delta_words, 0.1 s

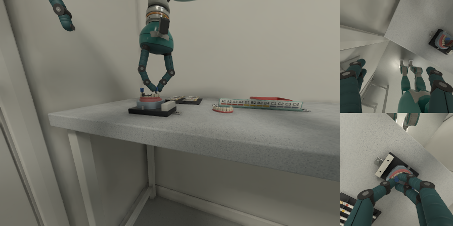R -39 4 324, -5 100 -7, -94 -7 -34, 0, tips 0 -10 145, 12 11 147, -12 4 145. L -267 -115 239, 0 100 0, 99 0 10, 126, tips 0 75 145, 12 -74 147, -12 -74 147. Base. Camera 78, 0 24 97, 100 0 0

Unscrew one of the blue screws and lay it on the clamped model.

R left 2 near 2 ccw 28t500505498i500495498m500500500 L right 0 B500500500
